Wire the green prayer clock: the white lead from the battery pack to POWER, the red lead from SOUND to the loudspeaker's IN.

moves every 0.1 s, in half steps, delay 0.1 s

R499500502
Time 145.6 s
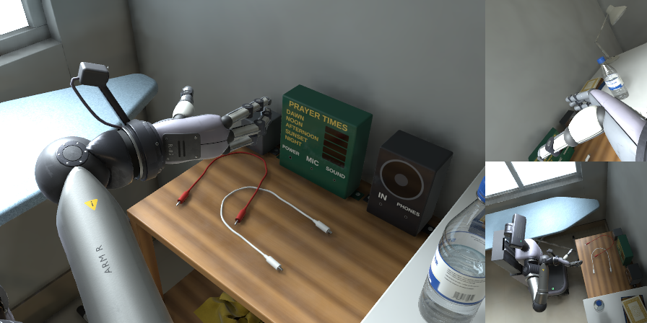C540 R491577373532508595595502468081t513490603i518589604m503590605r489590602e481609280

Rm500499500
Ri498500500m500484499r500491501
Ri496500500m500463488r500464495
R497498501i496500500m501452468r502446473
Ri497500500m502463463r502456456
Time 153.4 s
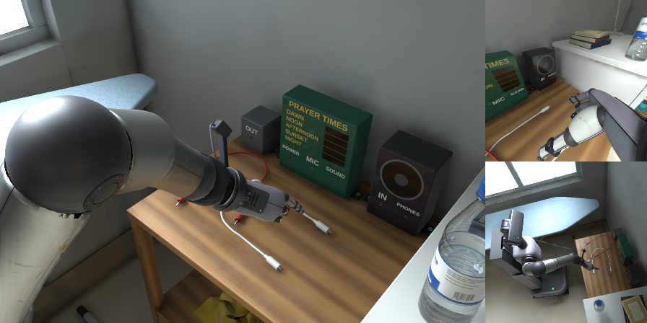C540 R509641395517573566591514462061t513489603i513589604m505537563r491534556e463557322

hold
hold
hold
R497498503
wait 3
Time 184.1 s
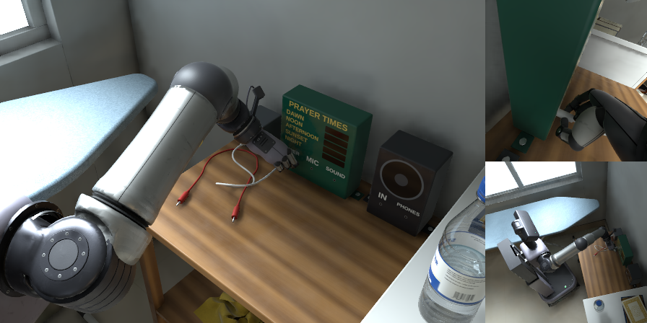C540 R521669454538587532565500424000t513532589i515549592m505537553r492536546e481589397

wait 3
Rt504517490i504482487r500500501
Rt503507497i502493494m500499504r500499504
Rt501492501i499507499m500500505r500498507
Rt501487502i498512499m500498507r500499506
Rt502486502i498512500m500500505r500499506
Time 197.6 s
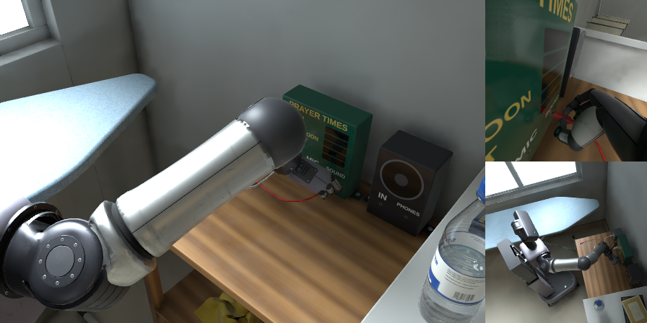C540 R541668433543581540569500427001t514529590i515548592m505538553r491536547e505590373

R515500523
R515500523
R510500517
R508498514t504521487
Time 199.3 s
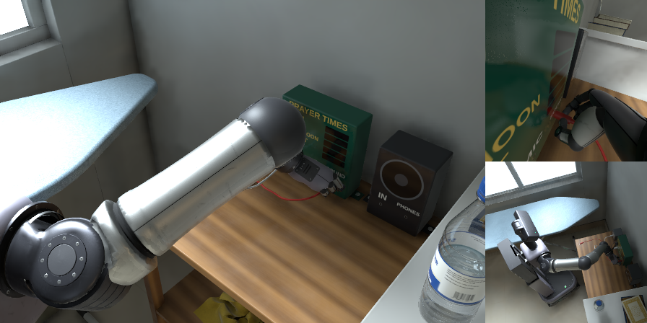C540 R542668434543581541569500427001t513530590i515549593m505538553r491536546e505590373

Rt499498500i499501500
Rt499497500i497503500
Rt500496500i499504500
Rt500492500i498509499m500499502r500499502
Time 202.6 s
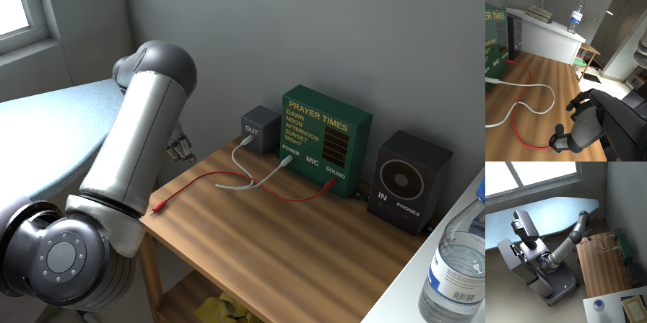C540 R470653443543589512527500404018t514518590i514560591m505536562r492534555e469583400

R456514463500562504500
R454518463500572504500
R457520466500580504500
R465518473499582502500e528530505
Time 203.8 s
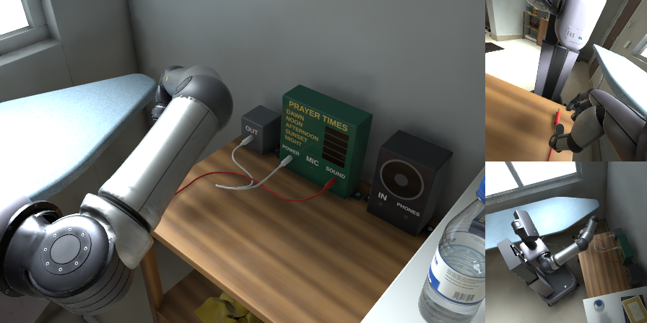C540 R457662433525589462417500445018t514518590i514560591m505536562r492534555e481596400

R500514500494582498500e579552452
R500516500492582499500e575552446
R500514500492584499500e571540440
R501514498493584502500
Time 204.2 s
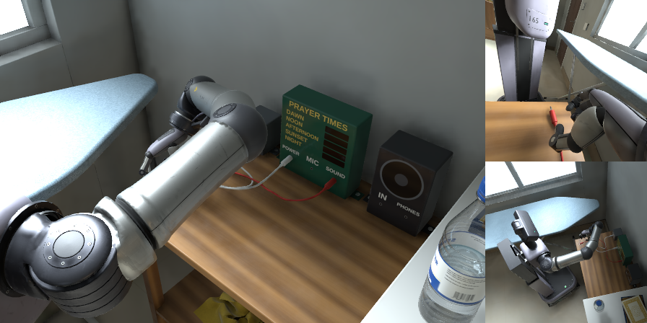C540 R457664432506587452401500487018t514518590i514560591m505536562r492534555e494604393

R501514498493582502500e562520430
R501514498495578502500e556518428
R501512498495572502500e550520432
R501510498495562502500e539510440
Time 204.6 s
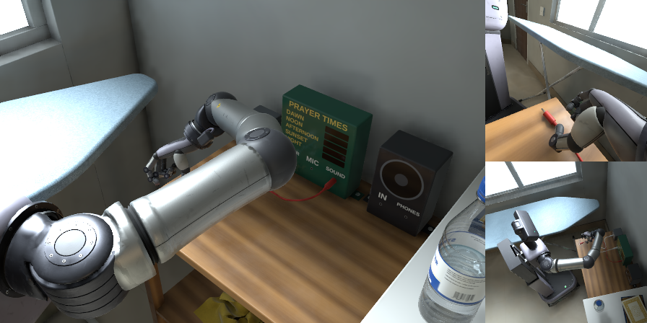C540 R456667432484585451405500531018t514518590i514560591m505536562r492534555e504608383

R499508497497548503500e529506453
R498506499497532501500
R498500499
R498500499500506500500
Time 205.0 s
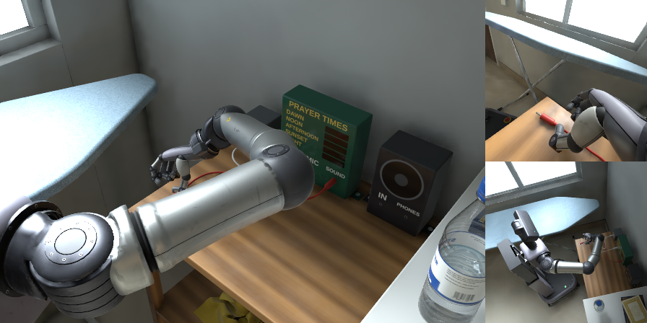C540 R456668432470584455416500555018t514518590i514560591m505536562r492534555e510610374

hold
hold
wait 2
R490512487t500502500i500498500
R484526476t500508498i501492498m500500499r500500499
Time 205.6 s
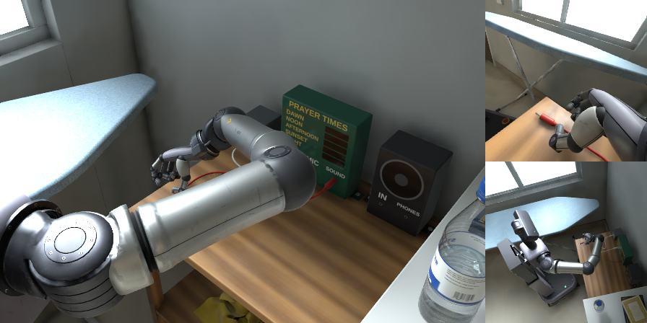C540 R456668432470584455417500556018t514518590i514560591m505536562r492534555e510610374

R478538468t500503499i500497499m500501500r500499500
R479542470t501509497i502492497m500500498r500500498
R485538479498500499500t500498501i500500501m500500501r500500501
R490532487t501503500i501495499m500500499r500500499
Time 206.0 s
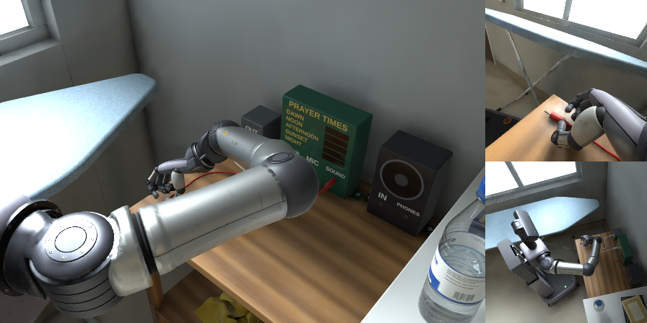C540 R453674428470584455417500556007t514525589i515554589m505536561r492534554e511611372

R493522495t500496502i499504502m500500501r500500501
R497512497500500500500r500500501
R498504499
Rt499497501m500500502
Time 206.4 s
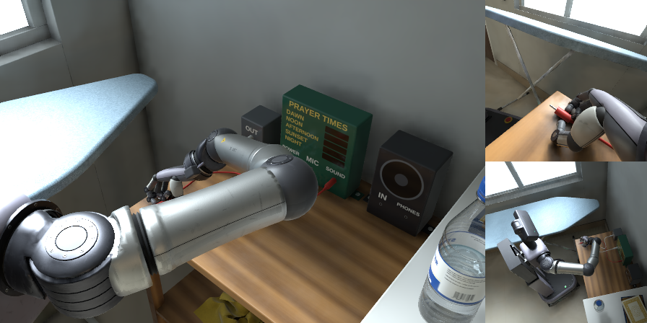C540 R452677427470584455417500556010t515523590i515556591m505536561r492534555e511613372

Ri499502501
Rt499497501m500501502
Rm500501502
Rm500501502
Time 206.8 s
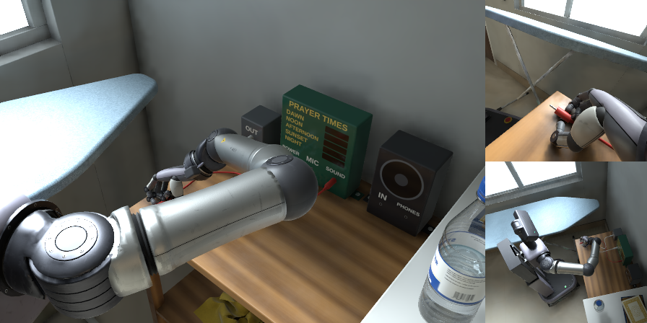C540 R452677427470584455417500556012t515522590i514556591m505536562r492534556e511613372

Rt499499501i500500501
Rt500504500i501496500m500500501
R500502500
Rt500504500i501495500
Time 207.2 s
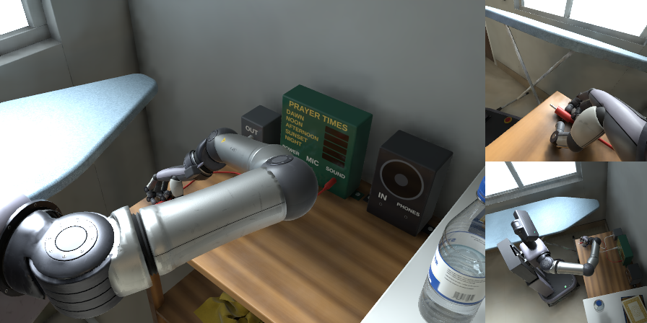C540 R452677427470584455417500556011t515523591i515555592m505537562r492534556e511613372

Rt499503500i500495500
Ri500495500
Rt499498500i500499500
Rt500501498i501497498m500500499r500500499
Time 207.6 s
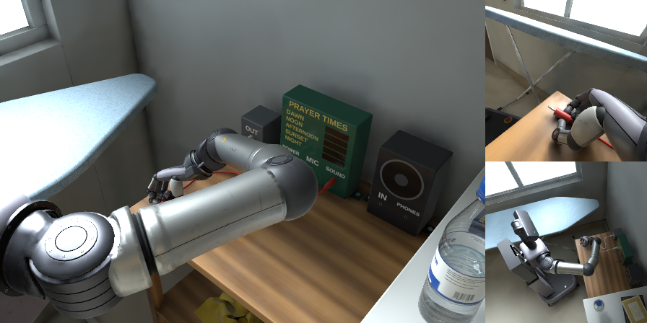C540 R453677427470584455417500556005t515526590i515550592m505537562r492534556e511613372

Rt500505497i501495496m500500497r500500497
Rt500508497i501493496
Rt501508497i501493497m500500497
Rt500505499i501495499m500500497r500500498
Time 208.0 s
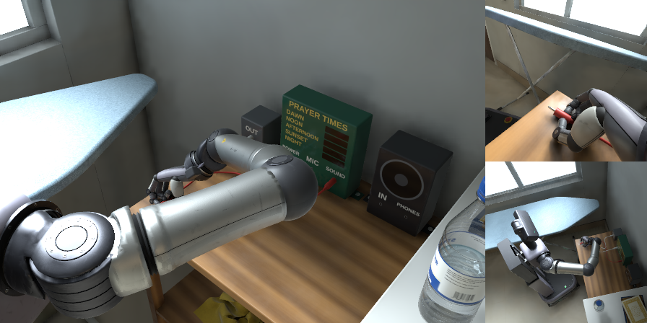C540 R453677427470584455417500556002t515527589i516548590m506537559r492534553e511613372

Rr500500498
Rt500506498i501494498m500500497r500500498
Rt500507498i501493497r500500498
R498494499t500508497i501492496m500500498r500500498
R498486499m500500498r500501498
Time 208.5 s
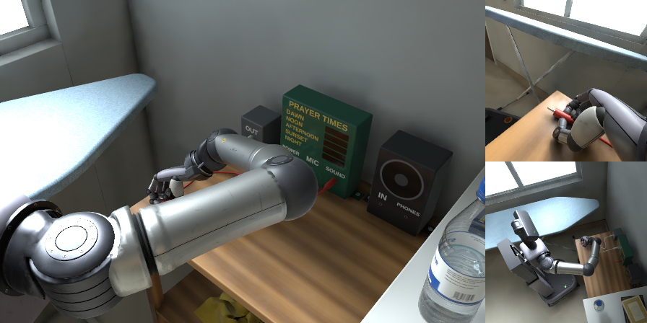C540 R453677427470584455417500556002t515528590i516548591m506537555r492534551e511613372

R498476499t501507497i501494497r500501498
R498466499t501504499i501497499m500501498r500501498
R498460499t501503499
R498456499m500501500r500501499
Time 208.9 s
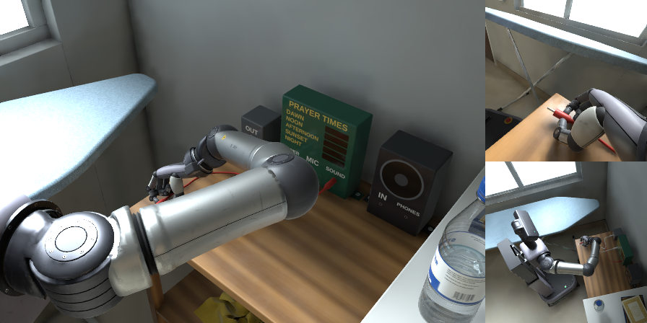C540 R453674427470584455417500556002t514528590i515548591m506537553r492535548e511611372

R498464499
R498476499
hold
hold
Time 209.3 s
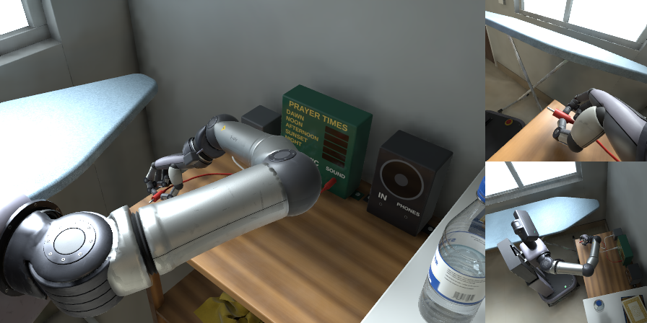C540 R453669427470584455417500556003t515527590i516548592m506538553r492536547e511609371

hold
R509494488500484500500
R520490476503468499500
R534484462505448498500
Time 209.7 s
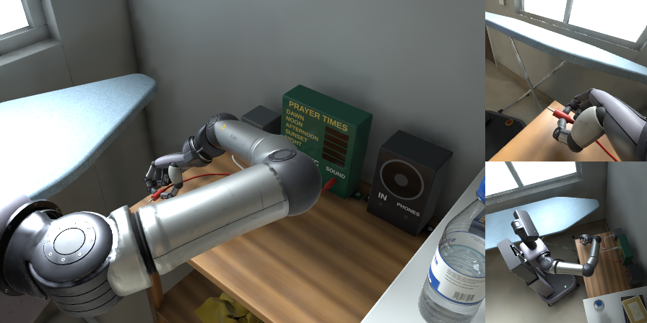C540 R453668427470584454416500554003t515527590i516548592m506538553r492536547e511609371

R545480451508434497500
R552476443508422497500
R556474438509416499500t501505498i500495497
R558474435509412499500t501506498
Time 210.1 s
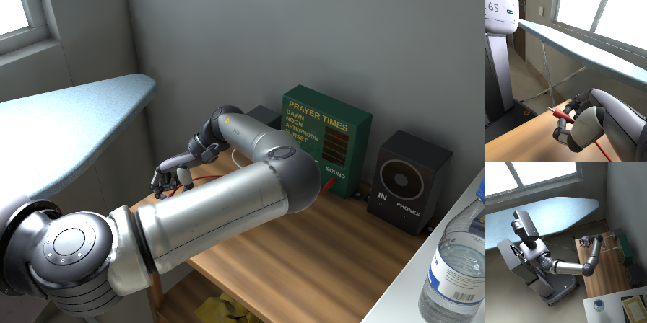C540 R460666420487586451403500525003t515527590i516548592m506538553r492536547e511608371

R560474435508412501500t501507497i501494496
R564476437506412500500t501508496i501493496m500500499e501490492
R568478441504412500500t501508496i502492496e504496489
R575482446504410500500t501509496e505496487
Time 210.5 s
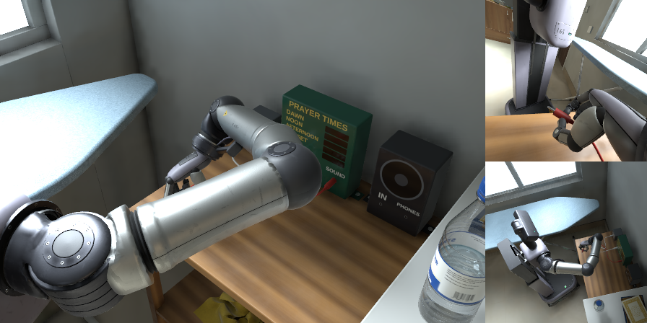C540 R471662410510589455403499478003t515528590i516547591m506538553r492536547e511605370

R581486452502410501500i502491496e503482486
R587492459500410500500t501509496e498464488
R593496466498412499500e494450489
R599500472497412497500e492444488
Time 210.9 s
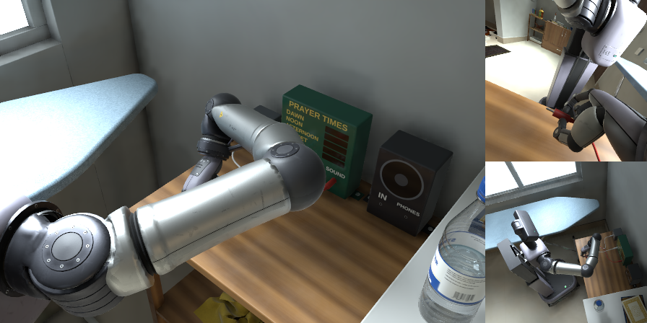C540 R484660402529590467425500434002t514528590i518547591m506538552r492536547e512603368

R604504476498412495500e488438487
R610508483497410492500e487438484
R617510488497410490500e487440478
R624514495498410488500e486440475
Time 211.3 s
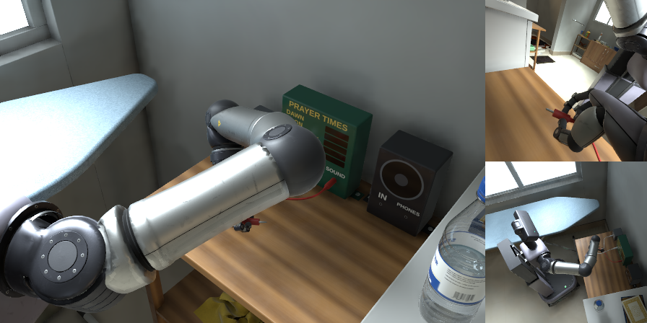C540 R501661399543589484464500407002t514528590i518547592m506538552r492536547e510594366

R630518497498410488500e491452468
R633520501499410487500e501470453
R636522504501412487500
R638524505505412487500t503509496i499491494
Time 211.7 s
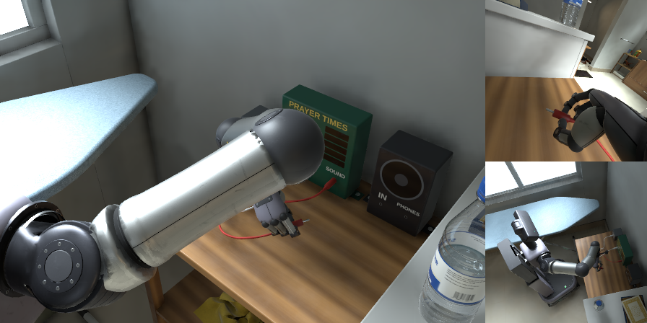C540 R522663399550586506511500401002t514528590i518547592m506538552r492536547e509586361

R636524508505414487500
R630524523504424489500
R619524541504440491500i501492495
R598520551502460494500
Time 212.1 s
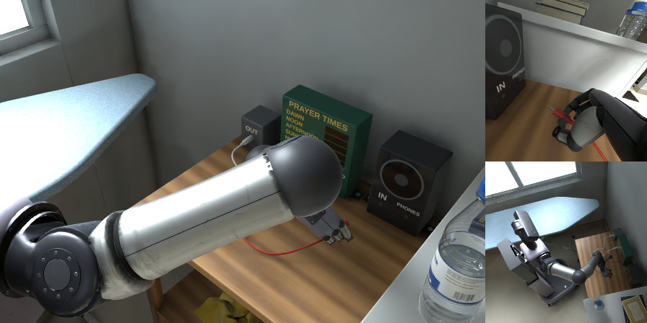C540 R544667401547583531554501416002t516528590i516547591m506538552r492536547e513588349

R574516553
R545508539
hold
hold
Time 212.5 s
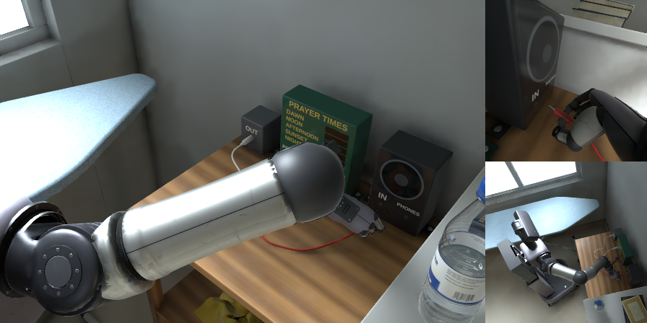C540 R557670409543582539568500426002t516528590i515547591m506538552r492536547e513591351

Rt500507497i501494497
Rt500504499i501497499
hold
Rm500500501
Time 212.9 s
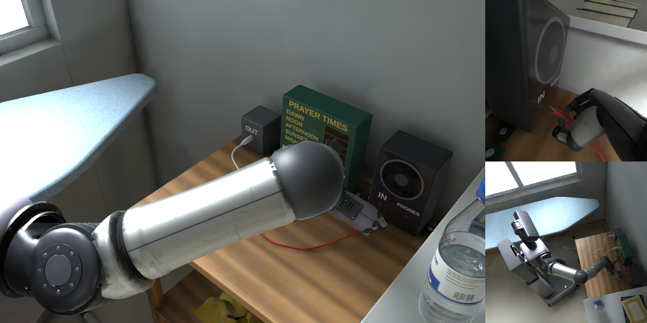C540 R558671410543581540568500427003t516528590i515547591m506538552r492536547e513591352

hold
hold
R498498506501498498500
R498498510501494498500
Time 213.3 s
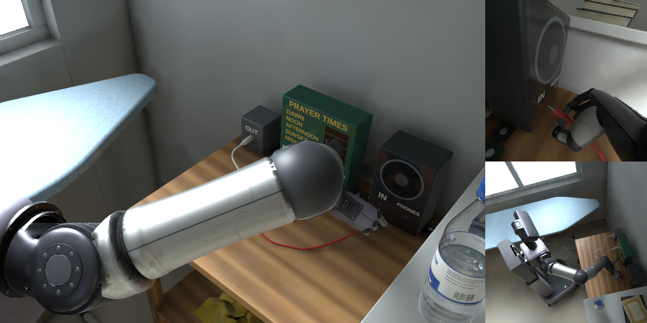C540 R558671410543581540568500427003t516527590i516548592m506538553r492536547e513591352

R499498513
R500498511
R503498510502498501500
R505498509502498501500
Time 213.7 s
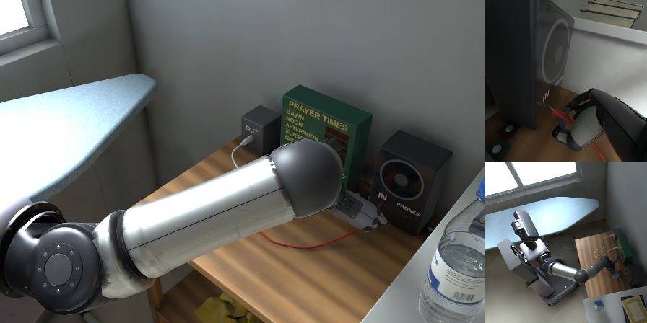C540 R559671412542581541570500428003t516527590i516548592m506538553r492536547e513591353

R508494507
R507490505
R506486502
R506486502
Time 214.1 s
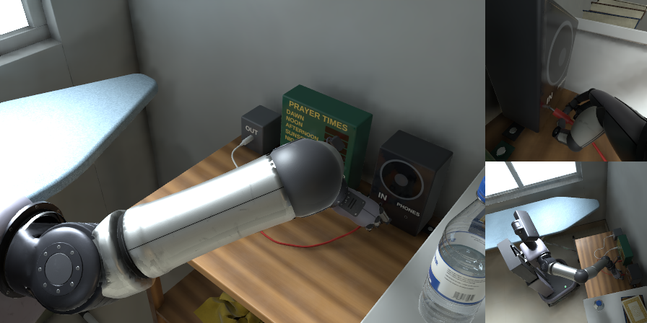C540 R560670413541581542570501429003t516527590i516548592m506538553r492536547e513591353

R505488504t500506498i500494497
Rt501507497i501494496
R502496505i501493496
Rt501509496i502491495m500500499
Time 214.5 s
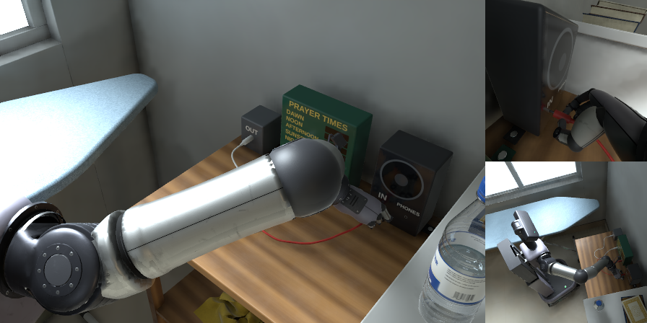C540 R560669413541581542570501429003t514528590i516548591m506538553r492536547e513591353

Rt501510496
Ri502490495
hold
hold
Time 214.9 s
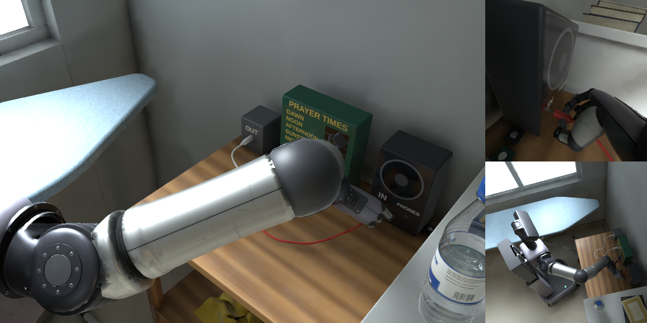C540 R561669413542581542570501429002t514528590i517547592m506538552r492536547e513591353

hold
hold
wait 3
R500496506t502512494i499488493m500500501
R502496507501502498500t503519489i501482488
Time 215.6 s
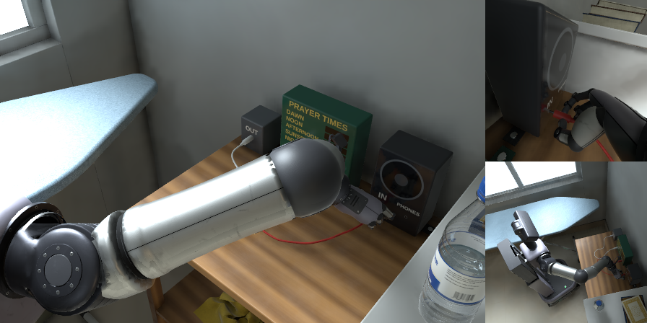C540 R561669413542581542570501429002t514528590i518547592m506538552r492536547e513591353

R501496509501504498500t504521487i502480485
R503498510500506500500
R504498512t505521487i504480485
R506498513m500500499
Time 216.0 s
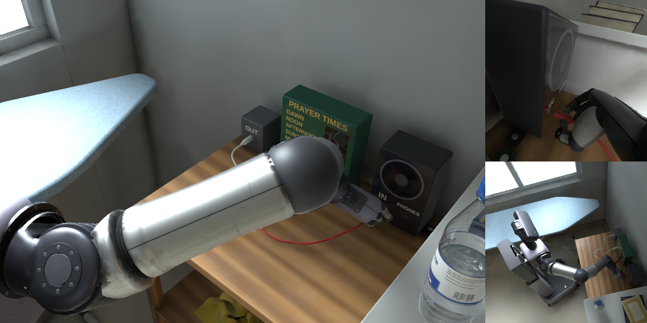C540 R561669414543581541568501427001t512529590i515547591m506538553r492536547e513591354

R507498516
R510496519
R513496522
R514496525
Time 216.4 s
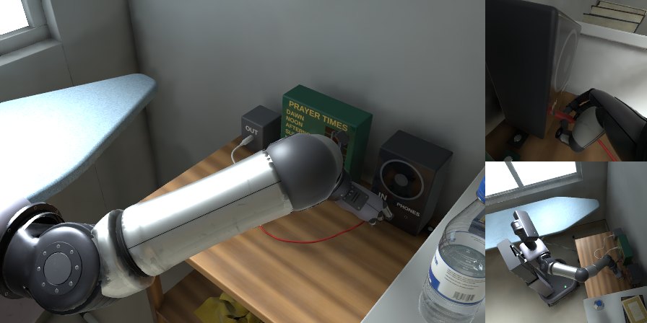C540 R562669415543581540568501426000t511529590i515547591m506538552r492536547e512591356

R512498524501498498500
hold
R504498512
R500498506
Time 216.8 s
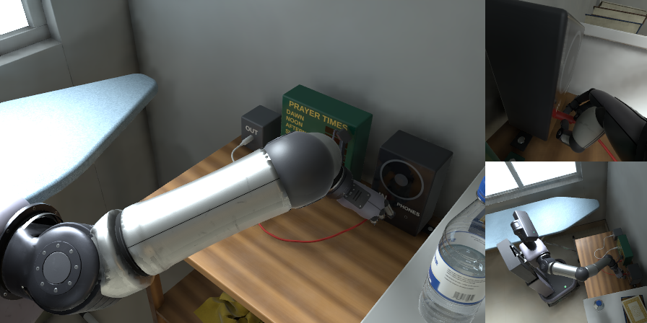C540 R563669416543581540568500426000t510530589i515547591m506538552r492536547e512592358

R497498501
R494498498
hold
hold
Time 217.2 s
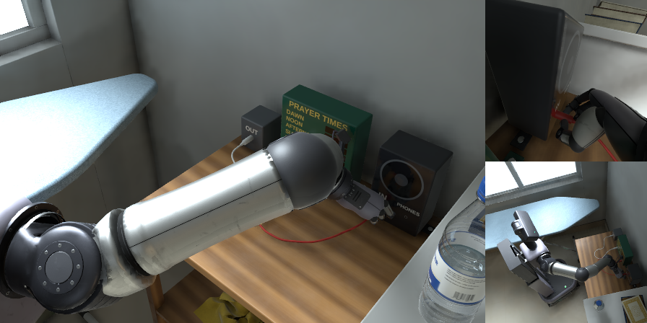C540 R563669416543581541568500427000t511530590i515547592m506538552r492536547e512591357

R496498500
hold
hold
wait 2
Rt505518490i504482488m500500501
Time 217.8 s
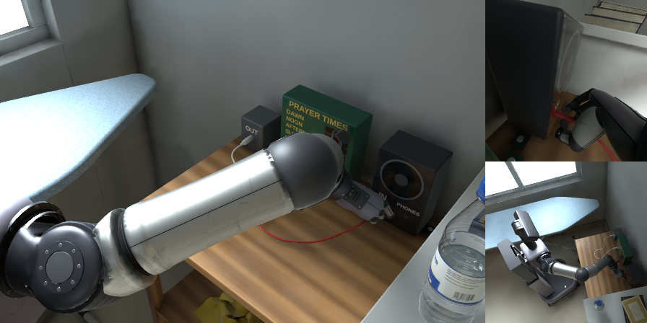C540 R562669416543581541568500427001t512529590i516547592m506538552r492536547e512591356

Rt503503502i500498501m500499504r500499503
Rt501484508i498519506m500497507r500499504
Rt500474508i497528507m500499506r500497506
Rt500473505i498531504m500500505r500498506
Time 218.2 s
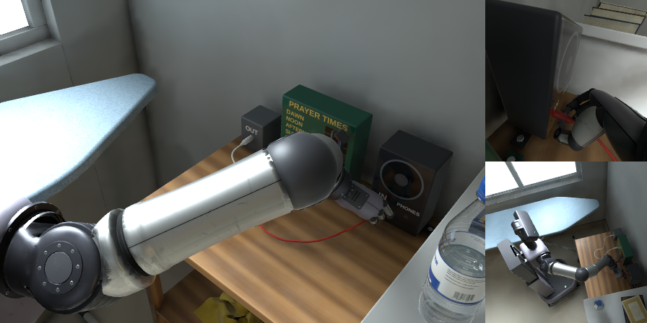C540 R562668416543581541568500427010t513523595i514555596m506536557r492535550e512591356

Rt500484501i499516501m500501504r500499505
Rt500494500i500505500m500500502r500501504
Rt500499500i500499500m499500503r500501503
Rm499501503
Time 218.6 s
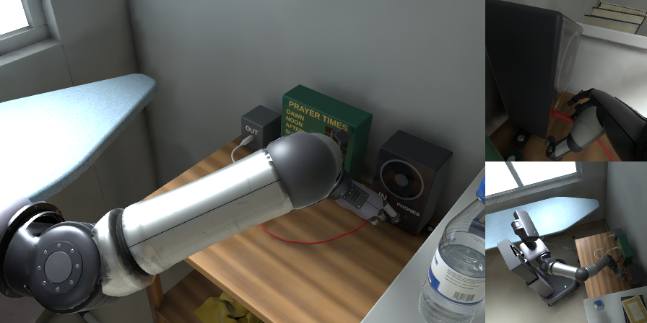C540 R562668416543581541568500427042t513502598i513578599m506536561r492533555e512591356

Rr500501502
hold
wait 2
Rr499500500
R496490494r500500499
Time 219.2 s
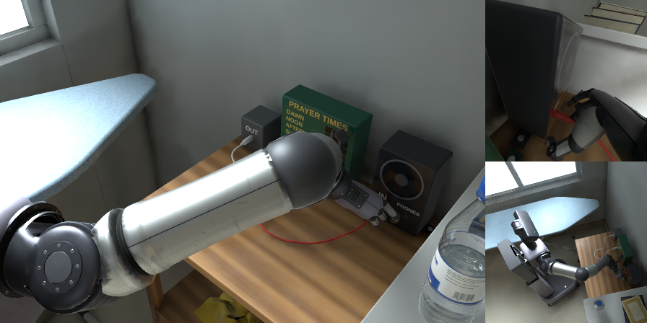C540 R562668416543581541568500427042t513502598i513577599m505537562r492534557e512591356

R486470486m501500502
R472446478500500500500m501500501
R451426477497500501500m500500499
R431418484496500505500
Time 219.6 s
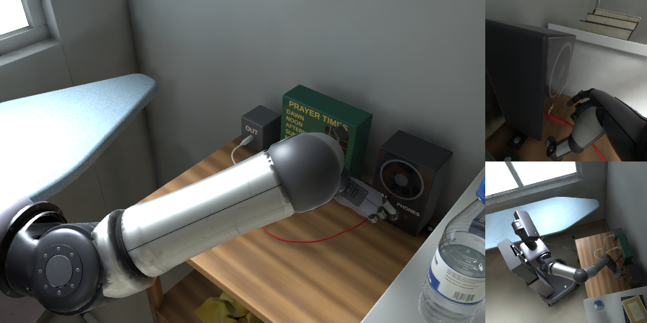C540 R560663414543581541568500427042t513502598i513577599m506537564r492534556e512589353

R414420494493500506500
R403426505493500508500e482462485
R401432511490500509500
R409442514490500509500
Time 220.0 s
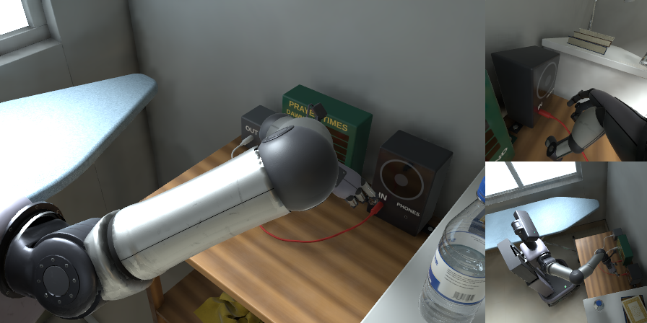C540 R547651413540583538568500427042t513502598i513577599m505537563r492534556e510583347

R424452513493500508500
R444466510
R465480506497500503500
hold
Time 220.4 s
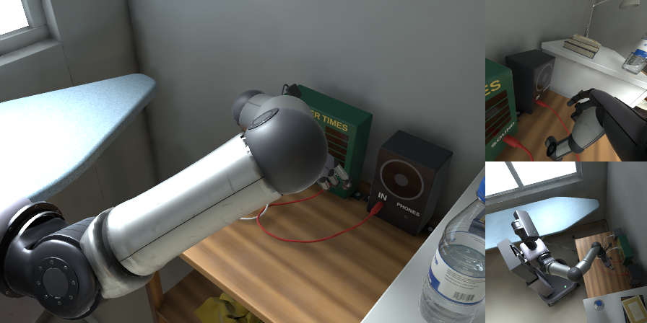C540 R535644414537586535568500427042t513502598i513577599m505537563r492534556e507578348

hold
hold
hold
hold
